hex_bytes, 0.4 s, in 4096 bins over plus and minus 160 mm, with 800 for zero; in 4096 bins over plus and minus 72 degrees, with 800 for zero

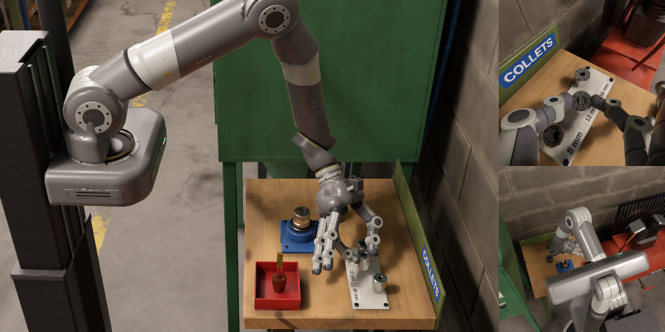R 252 955 1055, 37 66 -66, -87 0 -49, 25, tips 0 -26 175, 30 110 168, 0 22 177, -30 110 169. Camera 1028, 0 56 83, 100 0 0

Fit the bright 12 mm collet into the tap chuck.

7668EA4208837F8797EFA8007E980B80078884380080E80D8007C7826
